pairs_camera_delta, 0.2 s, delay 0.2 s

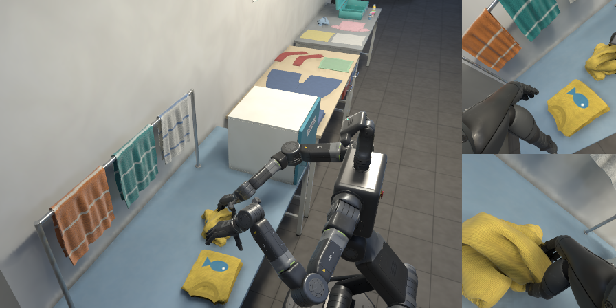R -21 302 1987, 1 82 58, -83 -32 47, 49, tips 15 10 125, 21 73 125, 4 75 125, -12 76 122, -28 80 109. L -19 334 1488, 2 82 58, 91 22 -34, 96, tips 15 12 123, 21 -106 124, 4 -106 125, -13 -107 122, -28 -104 102. Base. Camera 1439, -2 -82 -58

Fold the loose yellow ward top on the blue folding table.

R: grip=-14 thumb thumb_x=+0 thumb_y=+8 thumb_z=+0 index index_x=+0 index_y=-6 index_z=+0 middle middle_x=+0 middle_y=-8 middle_z=+0 ring ring_x=+0 ring_y=-8 ring_z=+0 little little_x=+0 little_y=-8 little_z=+0 | L: position x=+0 y=+0 z=+0 | base forward=+0 left=+0 turn_left=+0.0
